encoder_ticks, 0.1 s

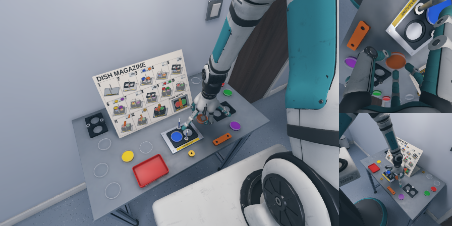R joints 17 39 123 0 17 -12, 459 -121 76, 1 0 -100, 100 -8 1, 49, tips 0 -30 147, 112 -36 130, 19 27 147, -19 28 148, -113 -37 129. Torso joints 805. Base. Camera 96 205 687, 57 -25 -78, -40 -92 0
2239,2494,3448,2049,2246,1906,49,0,-30,147,112,-36,130,19,27,147,-19,28,148,-113,-37,129,805,0,0,2048

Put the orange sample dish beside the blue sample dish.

2166,2488,3488,2055,2217,2031,34,0,-24,145,114,-37,128,14,21,145,-15,23,146,-113,-36,129,805,0,0,2048
